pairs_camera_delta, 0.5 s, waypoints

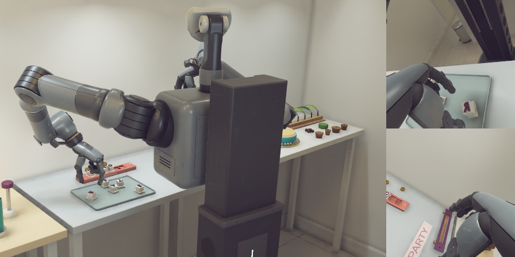R -27 -117 1891, -4 96 29, -57 -26 78, 96, tips 17 -13 122, 29 106 124, 6 107 125, -18 107 121. L -354 177 1727, -4 95 31, -100 -6 4, 31, tips 17 -13 123, 26 -79 125, 6 -44 75, -13 -41 66. Base. Camera 763, 4 -96 -29

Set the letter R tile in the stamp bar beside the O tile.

R: position x=+0 y=+0 z=+0 | L: position x=+2 y=+22 z=+1 rotation rx=-0.2 ry=+0.2 rz=+0.6 grip=-16 thumb thumb_x=+0 thumb_y=-12 thumb_z=+0 index index_x=-1 index_y=+12 index_z=+0 middle middle_x=+0 middle_y=+0 middle_z=+0 ring ring_x=+0 ring_y=+0 ring_z=+0
